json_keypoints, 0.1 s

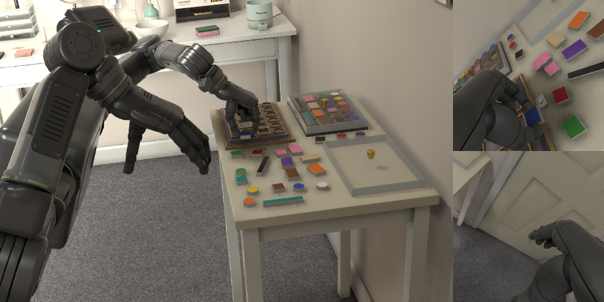R 368 -328 263, 0 0 -100, 100 0 0, 96, tips 15 -12 123, 21 106 124, 4 106 125, -13 107 122, -28 104 102. L 509 244 49, 2 0 -100, -100 -3 -2, 12, tips 15 -28 125, 15 -64 126, 6 -44 66, -9 -41 58, -21 -40 53. Base. Camera 478 -1168 684, -1 90 -44, 100 -2 -8
{"right": {"points": [368.3, -328.7, 383.0, 310.0, -328.4, 263.2, 426.0, -328.5, 262.9], "thumb": [14.9, -12.0, 123.1], "index": [21.1, 105.6, 124.2], "middle": [3.9, 106.3, 125.3], "ring": [-12.5, 106.7, 121.6], "little": [-28.2, 104.3, 102.2]}, "left": {"points": [505.9, 243.4, 169.1, 492.9, 243.2, 48.8, 524.4, 244.1, 49.5], "thumb": [14.7, -27.6, 124.6], "index": [15.1, -63.9, 125.6], "middle": [6.4, -44.3, 66.0], "ring": [-9.4, -40.6, 57.7], "little": [-21.3, -40.5, 52.6]}, "base": [0.0, 0.0, 0.000]}

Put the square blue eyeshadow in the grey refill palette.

{"right": {"points": [368.1, -328.7, 383.3, 310.0, -328.5, 263.4, 426.0, -328.5, 263.2]}, "left": {"points": [521.4, 304.8, 171.9, 514.4, 304.5, 51.7, 534.4, 305.6, 52.2], "thumb": [15.1, -37.3, 122.6], "index": [16.2, -55.2, 123.3], "middle": [6.4, -44.3, 63.0], "ring": [-9.9, -41.5, 56.4], "little": [-21.2, -41.2, 50.9]}, "base": [0.0, 0.2, 0.000]}
